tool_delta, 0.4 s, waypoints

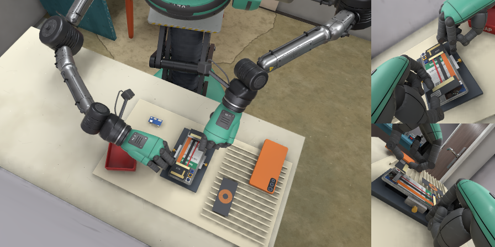R -33 693 223, 46 86 -22, 77 -51 -37, 0, tips 21 44 80, 17 47 124, 6 44 74, -10 40 67, -23 39 60. L 68 668 277, -15 99 5, 41 2 91, 6, tips 18 -31 107, 18 -60 109, 6 -44 68, -10 -41 60, -22 -40 55. Base. Camera 720, 2 90 44, 100 -2 0

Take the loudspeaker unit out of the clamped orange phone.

R500495507501500501500t500500500i500496498m500500500r500500500l500500500 L475497493508498451494t500496498i501506497m500500500r500500500l500500500 B500499500
